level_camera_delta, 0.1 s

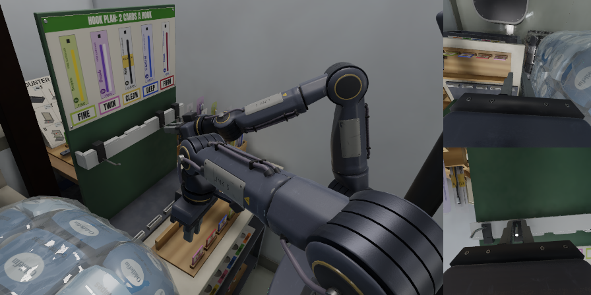R -134 438 787, -81 35 47, -50 0 -87, 17. L -29 499 420, -8 100 4, -50 0 -87, 17. Base. Camera 721, 4 54 84, 100 -8 0

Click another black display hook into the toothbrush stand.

R518491490500500500500 L500500500 B500500500
